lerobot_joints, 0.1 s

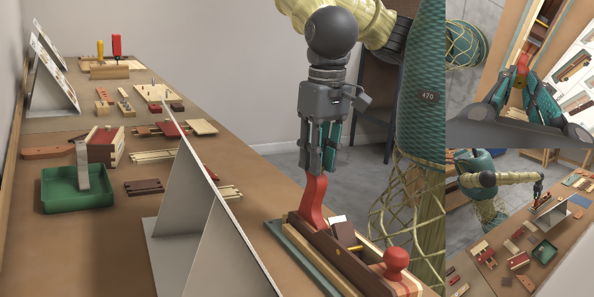R joints 116 13 65 95 -65 -71 165, 707 123 1030, 0 0 -100, 100 -4 0, 23. Torso joints 646. Base. Camera 1277 674 1324, -52 -79 -34, -84 54 3
{"j1.pos": 115.8, "j2.pos": 12.9, "j3.pos": 65.3, "j4.pos": 95.3, "j5.pos": -65.1, "j6.pos": -71.0, "j7.pos": 165.0, "grip.pos": 20, "t1.pos": 646.0, "forward.pos": 0.0, "left.pos": 0.0, "turn_left.pos": 0.0}

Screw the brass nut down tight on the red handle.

{"j1.pos": 116.0, "j2.pos": 12.8, "j3.pos": 64.9, "j4.pos": 95.3, "j5.pos": -64.8, "j6.pos": -70.7, "j7.pos": 166.8, "grip.pos": 12, "t1.pos": 645.7, "forward.pos": 0.1, "left.pos": 0.0, "turn_left.pos": 0.0}
